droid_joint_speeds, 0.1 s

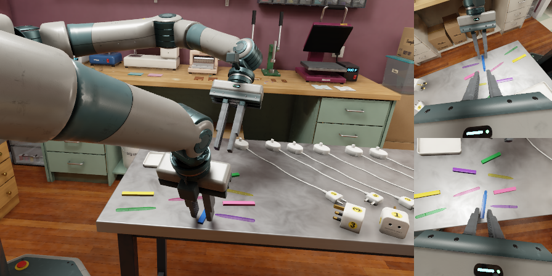R joints 109 37 -125 103 -69 40 -23, 633 -121 22, 11 42 -90, 97 -25 0, 24. L joints 99 27 -103 76 138 -64 111, 672 12 124, -18 -64 -75, -97 26 1, 22. Torso joints 584. Camera 655 -669 434, -3 92 -40, 100 6 5

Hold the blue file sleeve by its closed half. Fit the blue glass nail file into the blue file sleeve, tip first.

[0.21, 0.16, 0.15, 0.02, 0.21, 0.32, -0.12, 0.82, 0.00, 0.00, 0.00, 0.00, 0.00, 0.00, 0.00, 0.83, 0.000]
